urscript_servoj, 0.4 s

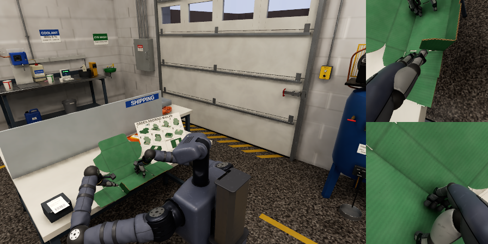R joints 70 22 -63 85 39 -83 52, 654 -74 817, 1 1 -100, 100 3 1, 52, tips 14 15 124, 21 80 125, 4 84 125, -13 85 121, -28 87 109. L joints 73 49 -56 96 85 -86 -8, 549 229 876, -13 14 -98, -63 76 19, 29, tips 56 -104 74, 27 -143 97, 4 -153 101, -17 -145 97, -40 -123 85. Torso joints 528. Base. Camera -471 621 1739, 65 -65 -38, -71 -70 -2
servoj([1.2167, 0.3774, -1.0943, 1.4840, 0.6866, -1.4548, 0.9018]) # right
rq_move(116) # right
set_thumb([0.014, 0.015, 0.124]) # right
set_index([0.021, 0.080, 0.125]) # right
set_middle([0.004, 0.084, 0.125]) # right
set_ring([-0.013, 0.085, 0.121]) # right
set_little([-0.028, 0.087, 0.109]) # right
servoj([1.2802, 0.8624, -0.9774, 1.6678, 1.4857, -1.5046, -0.1452]) # left
rq_move(177) # left
set_thumb([0.056, -0.104, 0.074]) # left
set_index([0.027, -0.143, 0.097]) # left
set_middle([0.004, -0.153, 0.101]) # left
set_ring([-0.017, -0.145, 0.097]) # left
set_little([-0.040, -0.123, 0.085]) # left
set_torso([0.528])
set_base([0.000, 0.000, 0.0000])

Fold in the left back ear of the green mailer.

servoj([1.2037, 0.3774, -1.1037, 1.4763, 0.6790, -1.4435, 0.9024]) # right
rq_move(102) # right
set_thumb([0.015, 0.012, 0.125]) # right
set_index([0.021, 0.083, 0.126]) # right
set_ring([-0.013, 0.086, 0.121]) # right
servoj([1.4157, 0.7154, -1.0411, 1.4449, 1.3761, -1.6515, 0.0457]) # left
rq_move(176) # left
set_middle([0.004, -0.154, 0.101]) # left
set_ring([-0.018, -0.144, 0.097]) # left
set_base([0.000, 0.000, -0.0001])
